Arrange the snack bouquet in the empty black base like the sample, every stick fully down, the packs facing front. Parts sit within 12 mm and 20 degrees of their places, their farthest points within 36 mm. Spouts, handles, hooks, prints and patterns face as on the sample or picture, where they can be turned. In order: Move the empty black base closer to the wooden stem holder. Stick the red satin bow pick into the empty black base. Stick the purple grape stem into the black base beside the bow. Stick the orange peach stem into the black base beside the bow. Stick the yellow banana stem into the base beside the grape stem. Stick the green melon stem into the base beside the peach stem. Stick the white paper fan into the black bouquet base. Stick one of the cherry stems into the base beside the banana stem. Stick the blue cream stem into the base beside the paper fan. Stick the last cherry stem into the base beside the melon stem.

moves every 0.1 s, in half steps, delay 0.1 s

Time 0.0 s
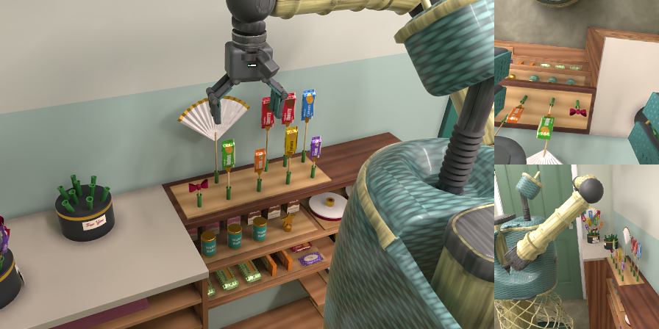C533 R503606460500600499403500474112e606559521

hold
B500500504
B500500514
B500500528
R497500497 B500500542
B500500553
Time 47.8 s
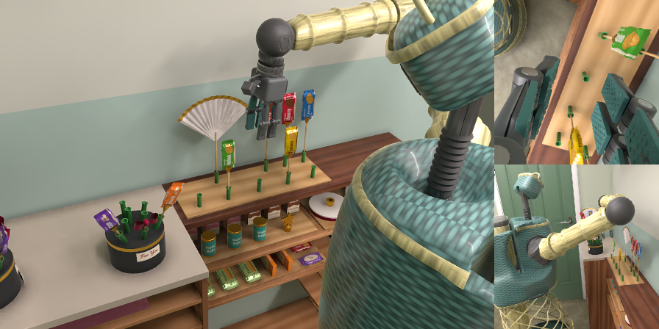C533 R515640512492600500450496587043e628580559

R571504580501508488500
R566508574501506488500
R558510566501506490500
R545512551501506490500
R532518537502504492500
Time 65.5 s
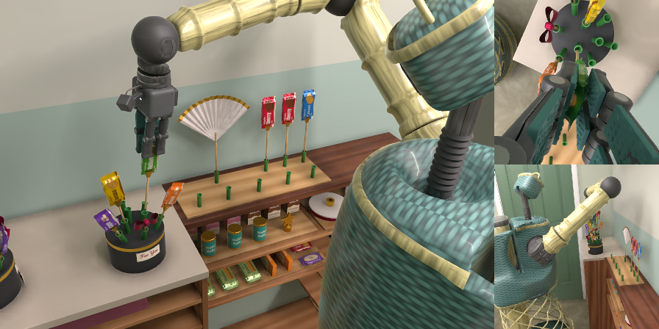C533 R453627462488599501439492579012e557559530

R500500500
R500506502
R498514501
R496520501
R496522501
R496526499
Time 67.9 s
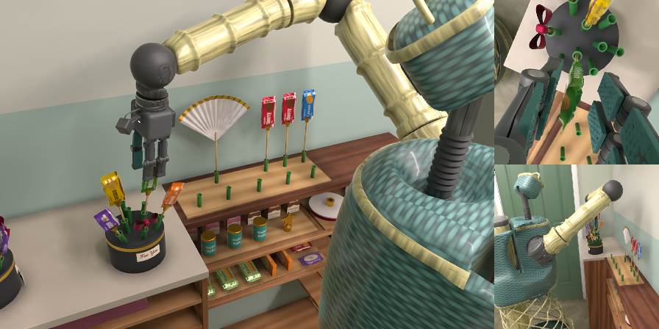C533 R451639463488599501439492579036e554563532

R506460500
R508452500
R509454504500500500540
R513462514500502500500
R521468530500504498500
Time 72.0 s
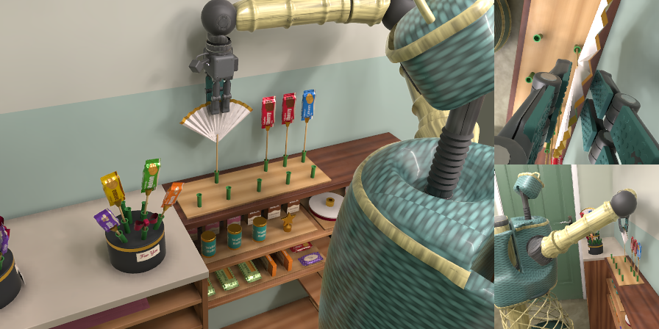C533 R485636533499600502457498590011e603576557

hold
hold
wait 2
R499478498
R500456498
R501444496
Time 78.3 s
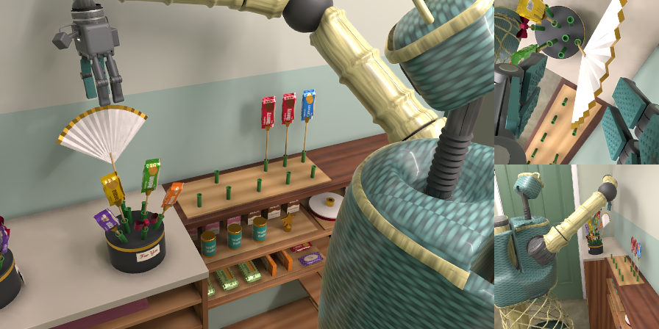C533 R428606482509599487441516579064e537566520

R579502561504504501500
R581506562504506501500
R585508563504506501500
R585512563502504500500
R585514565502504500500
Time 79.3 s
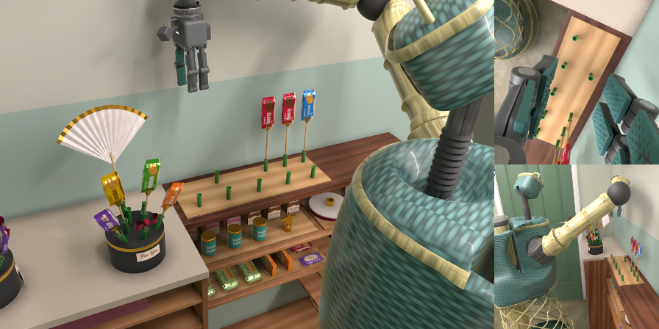C533 R473612516505600493448509585046e586566549

R581520562506504501500
R581520562506504501500
R581522564506504501500
R581524564504504501500
R579526563502506499500e584540519
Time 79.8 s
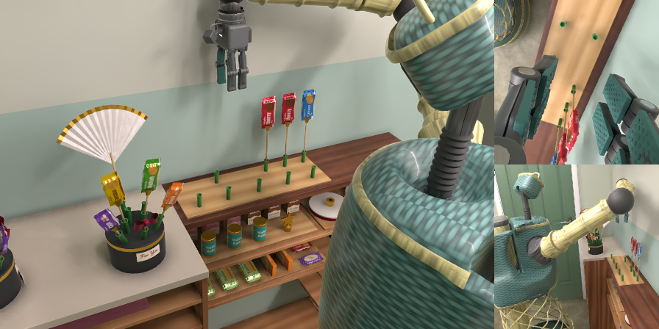C533 R494617531502600497452504587046e612573556

R576528560e576544517
R572528559500504498500
R561528551500504498500
R546528536502504499500
R530528522
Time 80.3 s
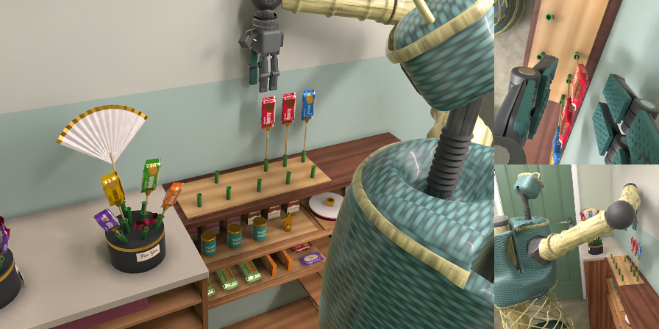C533 R517626550502600498456503590046e634584560

R514524510
R503514503
R498506500
hold
hold
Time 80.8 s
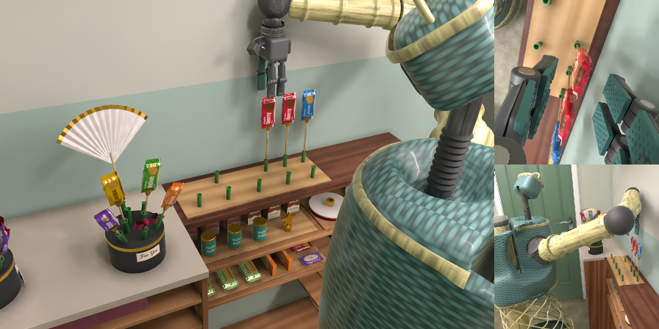C533 R521631553503600499456502590046e638587561

hold
R500518498
R500538498500502500500
R500546498
R500544498
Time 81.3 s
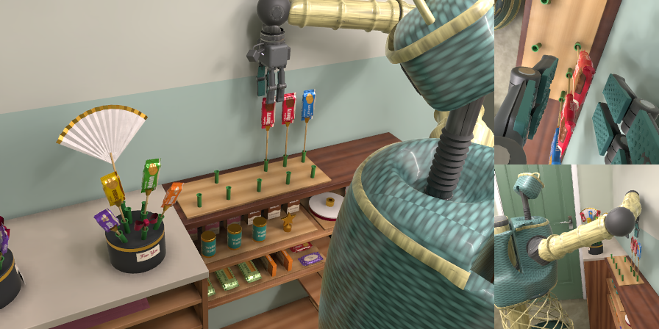C533 R521637553503600499457502590046e638588561

R499536498
R499524498
R500512500
hold
hold
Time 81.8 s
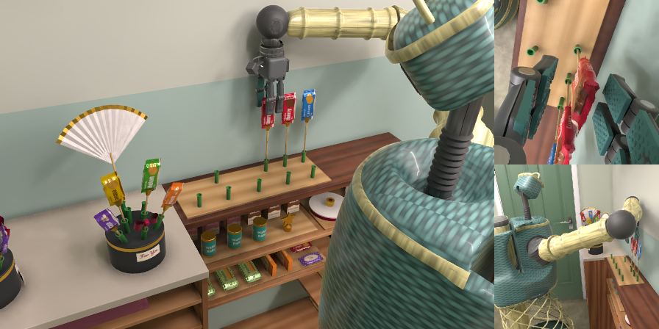C533 R521644553503600499457502590046e639591562

R499498498500500502464
hold
R500500500500500500500
R500500500
R500500498500500500497
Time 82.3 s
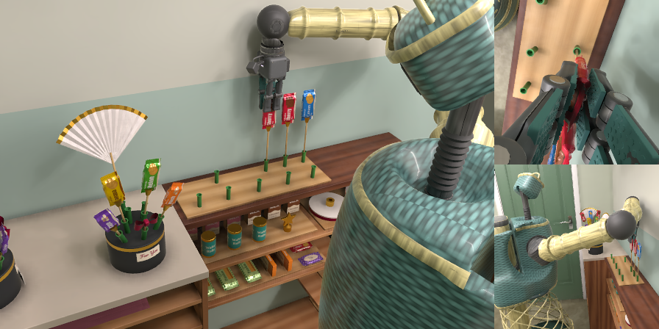C533 R521644553502600499457502590012e639591562

hold
hold
hold
R498480500
R498458500e495490497
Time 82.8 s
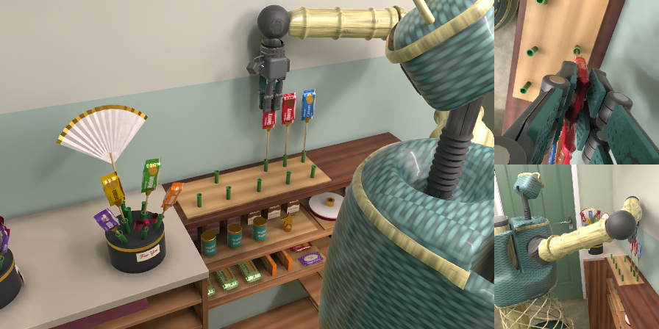C533 R521644553502600499457502590012e639592562

R499446498e495488497
R499444498
R497454497500500498500
R490468489500498498500
R474474473
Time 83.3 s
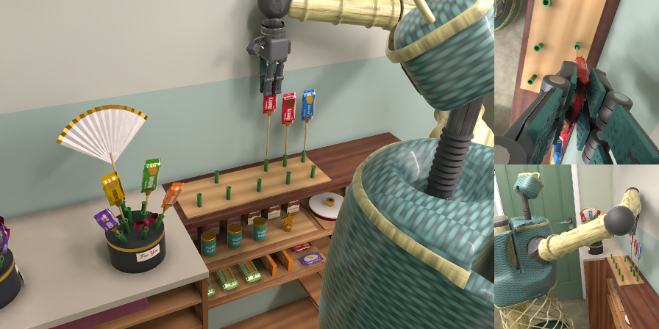C533 R520630552502600498457502590012e638587561

R457474456501498496500
R441476440501496494500
R431478429503494495500
R428478424503496495500
R428480424501496496500e410462481
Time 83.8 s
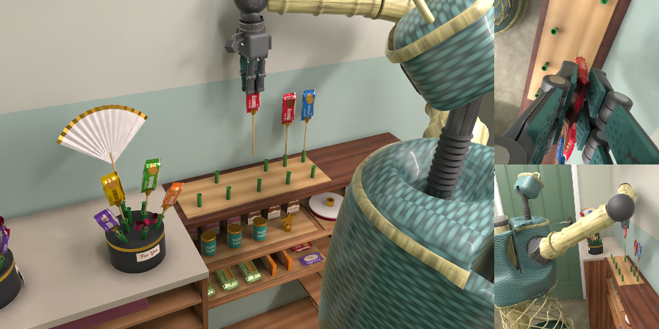C533 R506624538507600501454502589012e622577558

R428480424501496496500e408468479
R428482424501496496500
R428482424501496496500
R428482424501496496500
R428482426501496496500
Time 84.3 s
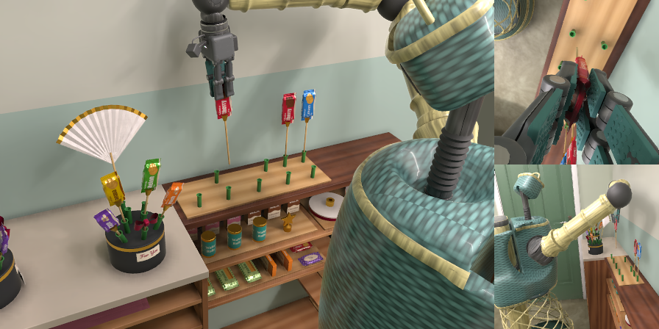C533 R486618517511599502451504587012e597567551

R428482426501494494500
R426484426503494497500
R424486425503496497500
R424488427502496499500
R424490427502496499500e412494447
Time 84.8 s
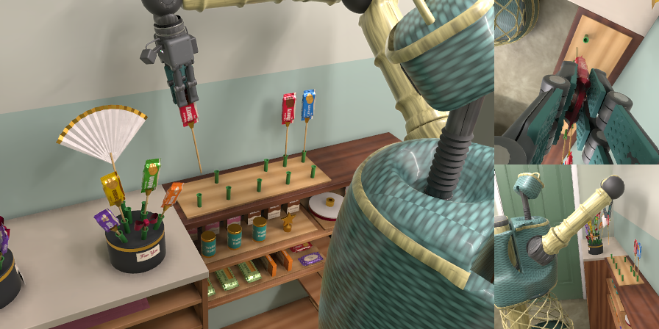C533 R465614497516599505447504585012e571559538

R423490429502496499500
R423492431503496497500
R423494431503496497500
R421494429502494499500
R421494430502494499500
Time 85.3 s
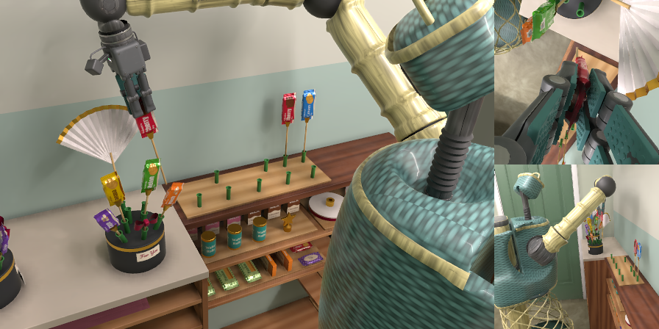C533 R443611477519598508444504583012e546558520

R422496433501496496500
R420498434501496494500
R421500437503496497500
R430504441503496497500
R440506450503498497500
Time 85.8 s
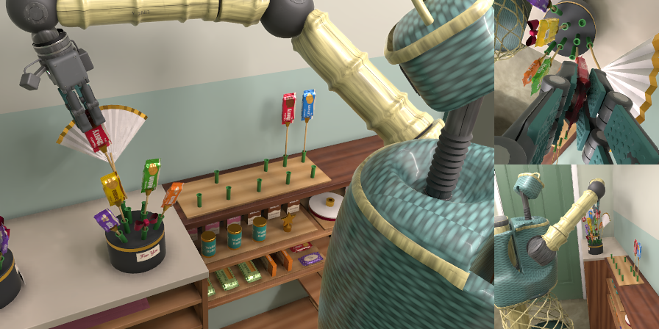C533 R421610459523597510441506580012e522563497

R454510464500498498500
R470514474500498498500
R486516488
R499516498
hold
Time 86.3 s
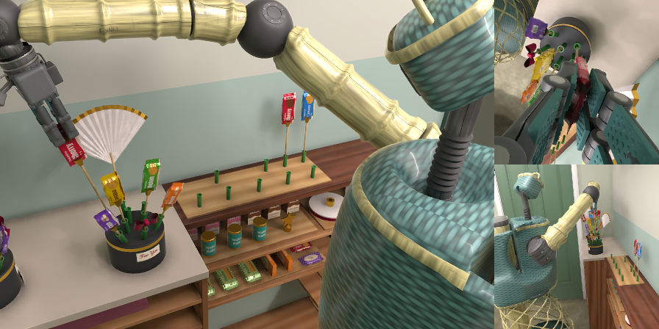C533 R412614451525596512440506580012e511569484

hold
hold
hold
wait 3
R502500500
hold
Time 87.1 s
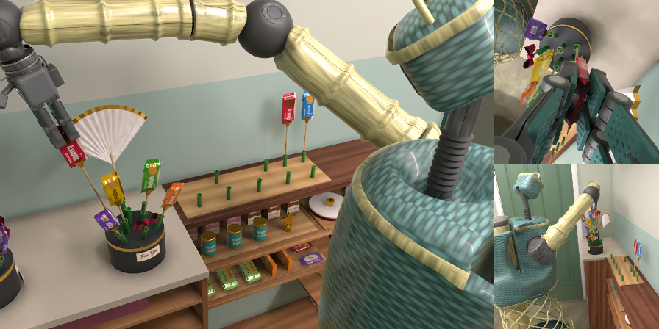C533 R412615451525596512440506580012e511569484

hold
hold
R504508501
R506518501
R507522504
R507522504
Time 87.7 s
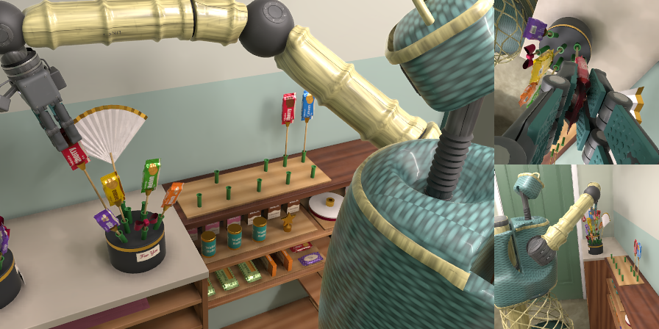C533 R413617452525596512440506580012e511569486

R507526504
R507530504
R505528503
R505522503
R506516501
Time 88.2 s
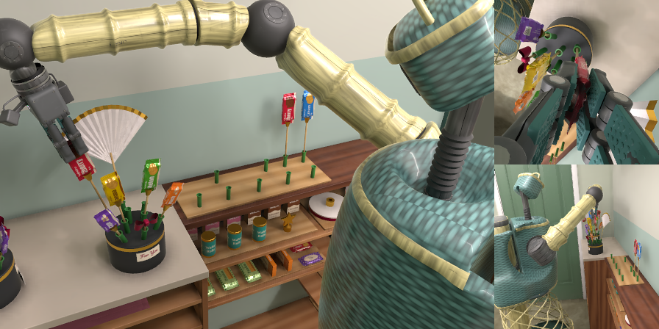C533 R415624453525596512440506580012e512571490

R504512501
hold
hold
hold
R502502500500498500528
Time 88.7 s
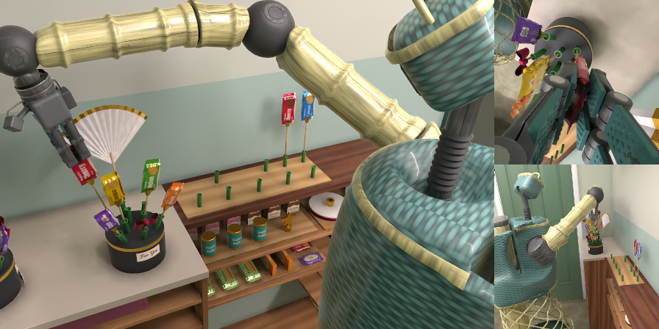C533 R416627453525596512440506580012e513571492

hold
hold
hold
hold
hold
R497490497
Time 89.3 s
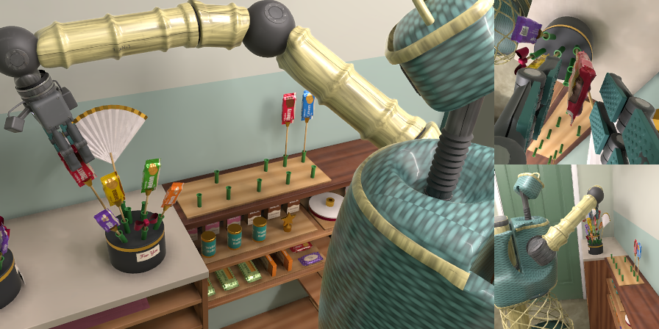C533 R416627453525596512439506579040e513572492

R493470496
R489456493
R489450493
R494456499500502500506
R503466505
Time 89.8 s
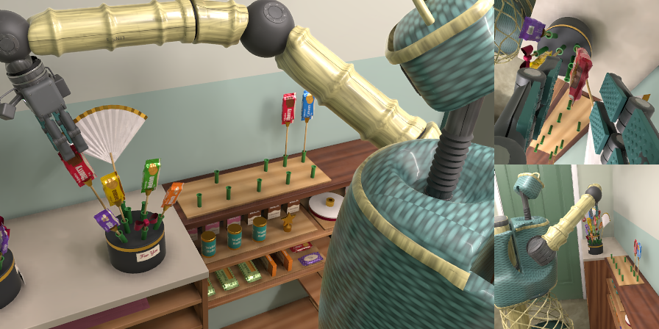C533 R414620452525596512439506579040e512570488

R522472518500502502500
R545470534499502504500
R566468550499502504500
R578470559499504504500
R583478564499504504500
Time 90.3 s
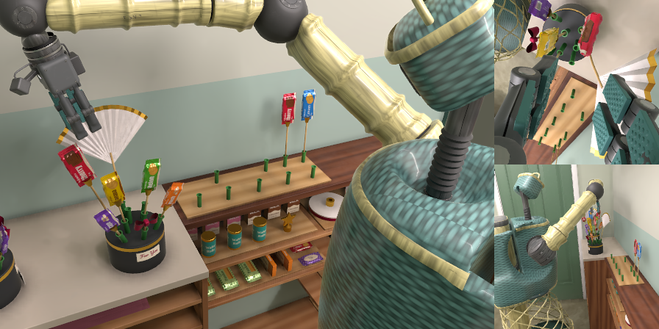C533 R423610459523597511440505580046e521563496

R584486567499504504500e591468581
R584494567497504503500
R584498567497504503500
R584504569497504503500
R583508571498504501500
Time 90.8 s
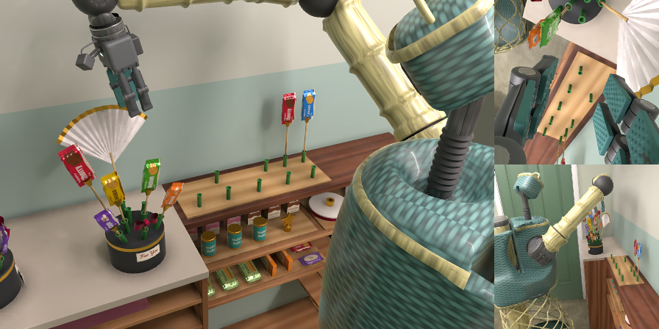C533 R443607475519598509443503582046e545556518

R581510570498504501500
R579512570498504501500
R581514570498504501500
R582514568498504501500
R580514568498504501500
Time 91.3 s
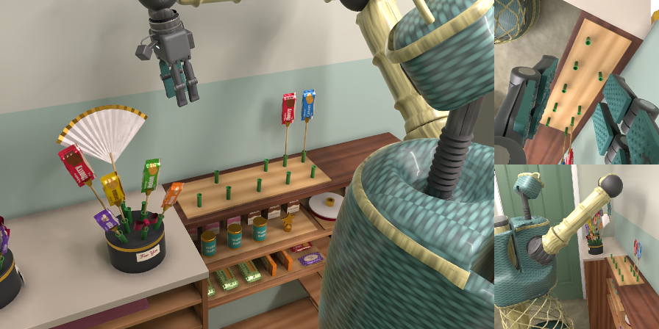C533 R466610494516598506446503584046e571557537

R579514570500502502500
R579514570500502502500
R581512570499504504500
R579512570499504504500e595536539
R579514570500504502500e595540534
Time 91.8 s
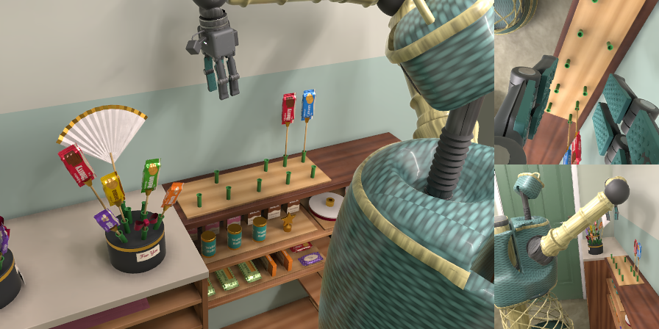C533 R491614516513599504448503586046e598564549

R579514570500504502500e594538528
R579514570500502502500e595540524
R580514568499502504500e594542520
R577514569499504504500e593546515
R577514569500504502500e590548512
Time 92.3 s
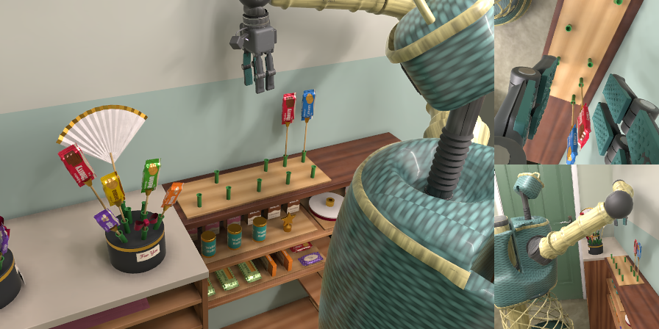C533 R514619535509600503451502587046e625575557

R577516569500504502500e587550507
R580516568499504504500e588554504
R580516568497504503500
R576516567498504501500
R569518563500504502500
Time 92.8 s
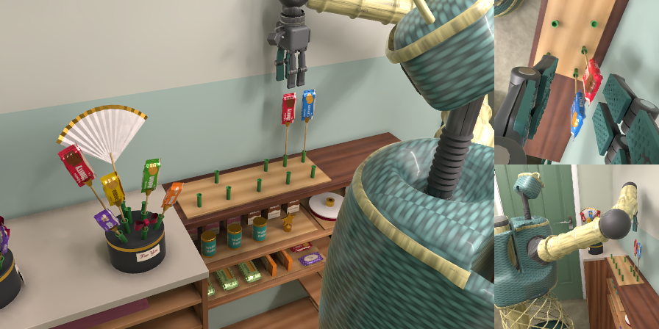C533 R536623554505600500454502589046e650590559

R559520552500502502500
R546522538500502502500
R529522526
R514520512
R503514503500500500500
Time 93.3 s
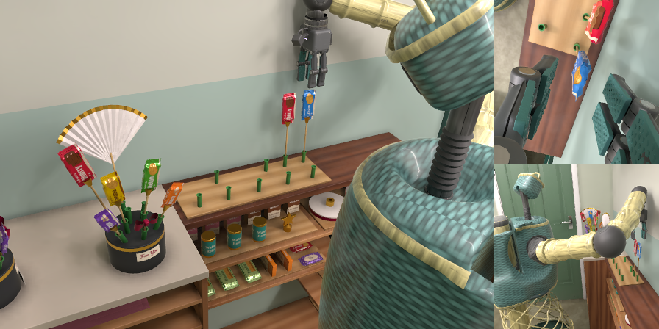C533 R551629567502600499456502590046e665601557

hold
hold
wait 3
R499498498
hold
R499498498
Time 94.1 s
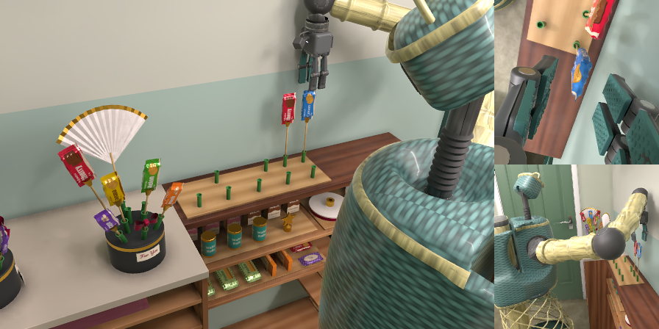C533 R551631568502600499456502590046e666602557

hold
hold
R499518498
R501538496
R501548496
R500544498
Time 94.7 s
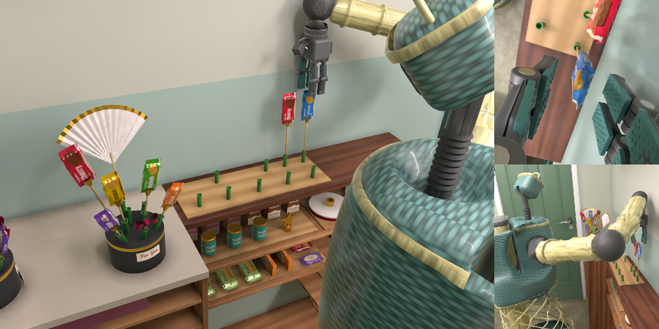C533 R551635567502600499456502590046e666604557

R500534498
R499524498
R500512498
hold
hold
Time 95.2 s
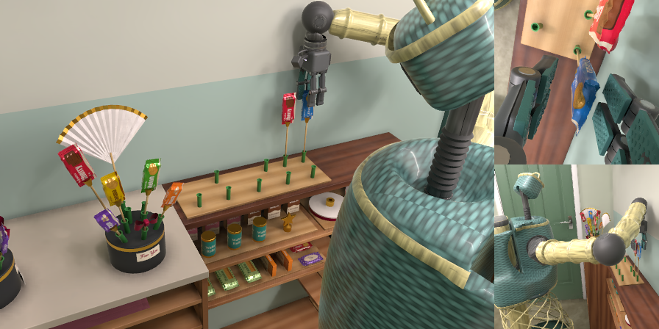C533 R551644567502600499456502590046e668607558

R498498500500500500464
R498500500
hold
hold
R500500498500500500497
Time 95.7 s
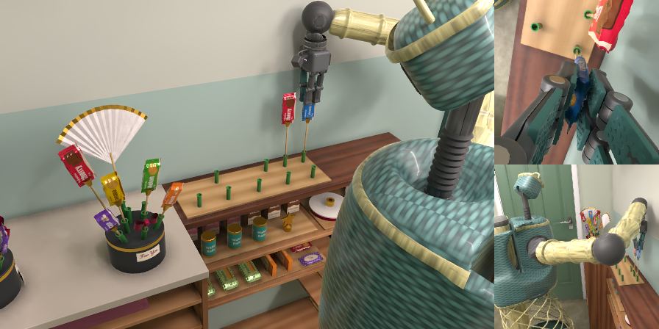C533 R551644567502600499456502590012e668607558

hold
hold
hold
R498480500
R498458500
R499444498e490482499
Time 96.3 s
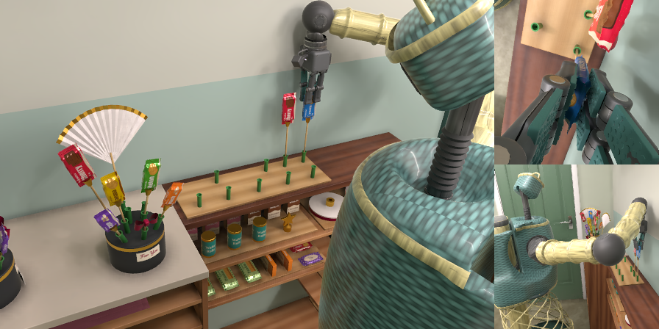C533 R551642567502600499456502590012e668606558

R499440498e487484501
R500448494500500498500
R498458485499500498500
R496464468497498495500
R494468451498496493500
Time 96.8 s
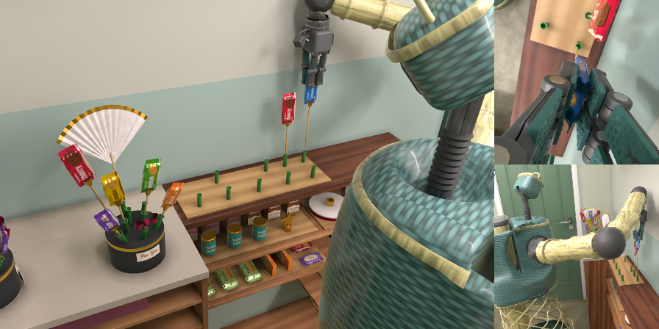C533 R551628566503600498456503590012e665601557

R483470438498494493500
R470474433497494495500
R447478431
R429480430498498501500
R418482432499498504500e427454504
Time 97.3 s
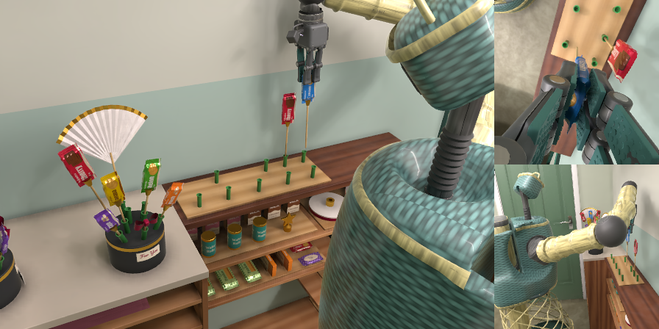C533 R544621550508600497453506588012e656591557

R415486435501498504500e423456503
R414488439501498504500e420454498
R412488439501498504500e419454494
R412488439501496504500e415458493
R412488439
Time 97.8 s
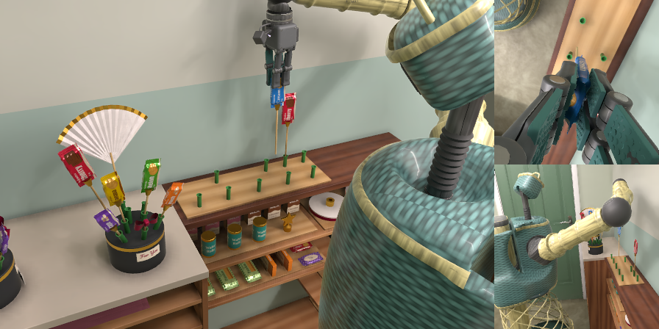C533 R521617532505600498451504587012e634578557

R412488441499498504500
R412490441499496504500
R412488441
R410488438500496502500
R410490438501496502500e405476474
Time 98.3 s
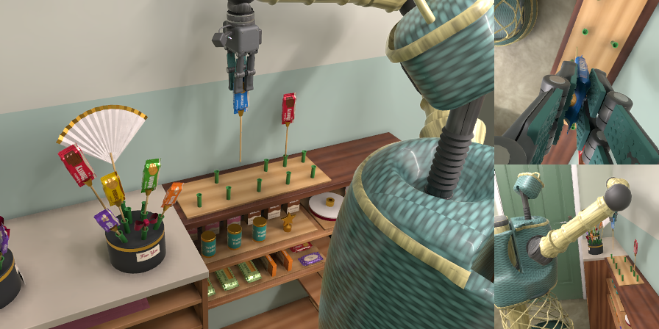C533 R497613516503600498448503585012e609567552

R412490441501496502500
R413490443500496502500
R414490441500496502500
R413490437500496502500
R413492437500496502500
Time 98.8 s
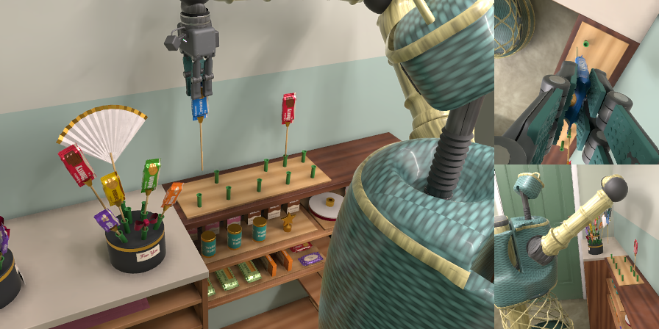C533 R473610499503600499445503583012e583560543

R415492437500496502500
R415494437498496500500
R416494433498496500500
R420498434498496500500
R429500439
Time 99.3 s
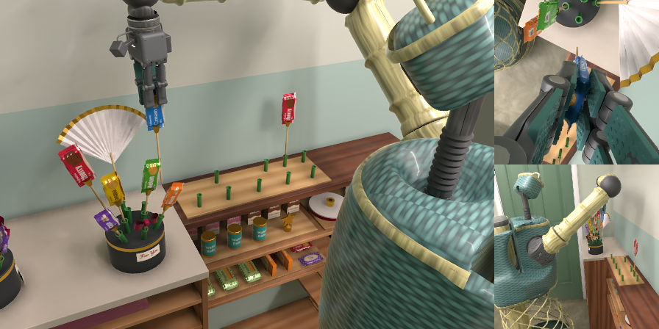C533 R452608484504600498442504581012e558558529

R438504445498498500500
R451510457498496500500
R466516471
R483518485
R495516495
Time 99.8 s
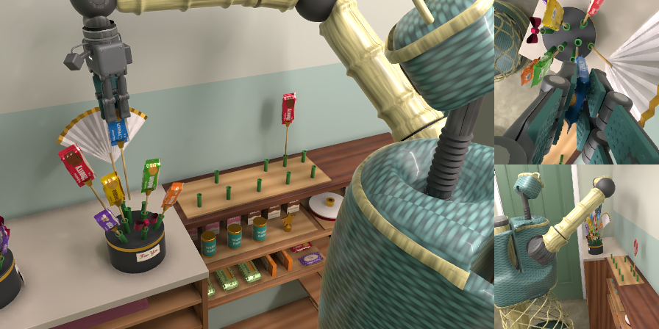C533 R434610468506600496439506579012e541560518

R500510498
hold
hold
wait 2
R500500502
R501500502
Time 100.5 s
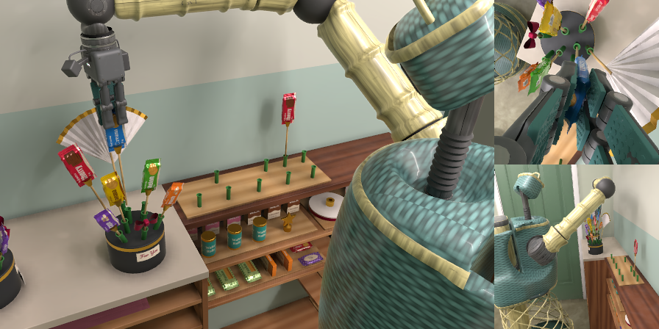C533 R433613467505600496439506579012e540560518

hold
hold
hold
R500510498
R501518496
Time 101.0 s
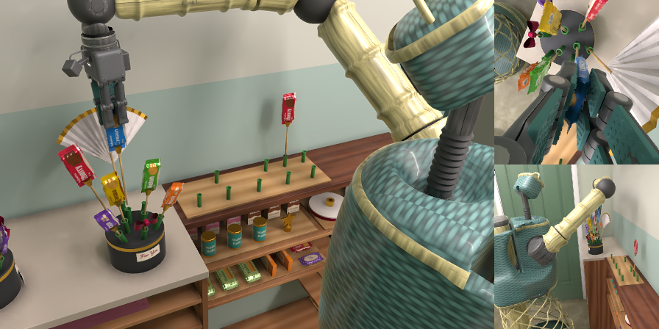C533 R433613468505600496440506579012e540560518

R501524496
R500524498
R502526499
R502530499
R500528498
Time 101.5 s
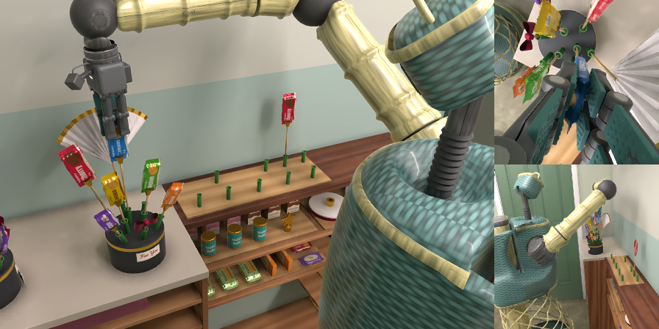C533 R434620467505600496440506579012e540562520

R500522498
R500516498
R500512500
R500508500
hold
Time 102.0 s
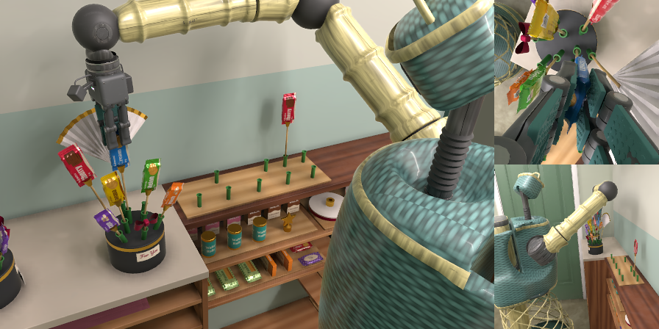C533 R434625467505600496440506579012e539564521

hold
R500500500
hold
hold
hold
R500500500500500500528
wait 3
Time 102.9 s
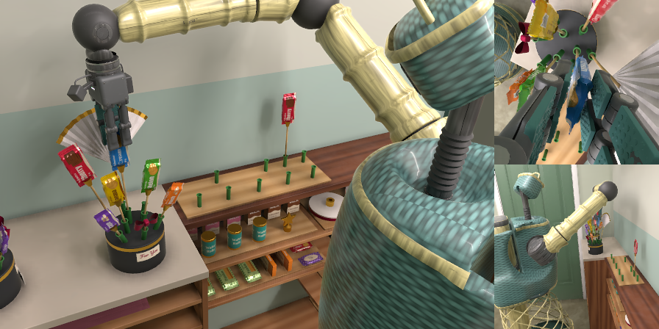C533 R434625467505600496440506579020e539564521

R500492498
R500474500
R500458502
R498450501
R501454502500500500506
